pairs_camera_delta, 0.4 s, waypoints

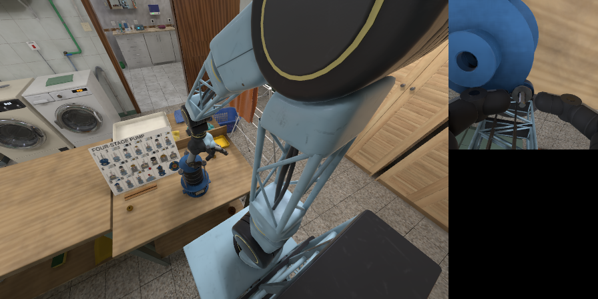R -100 61 734, 1 68 73, 77 -47 43, 25, tips 0 -26 157, 30 118 163, 0 23 160, -30 117 163. Base. Camera 1631, 0 -68 -73

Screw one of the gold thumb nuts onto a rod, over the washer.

position x=+1 y=-36 z=-38 grip=-1 thumb thumb_x=+0 thumb_y=+0 thumb_z=+0 index index_x=+0 index_y=+3 index_z=-2 middle middle_x=+0 middle_y=+0 middle_z=+0 ring ring_x=+0 ring_y=+8 ring_z=-6
